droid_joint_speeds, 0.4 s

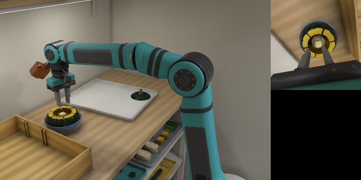R joints -15 7 89 0 84 14, 709 175 126, 0 0 -100, -2 100 0, 34. Base. Camera -241 724 668, 63 -66 -42, -72 -69 1

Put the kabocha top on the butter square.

[0.37, -0.10, 0.14, 0.00, -0.04, 0.08, 0.63, 0.000, 0.000, 0.000]
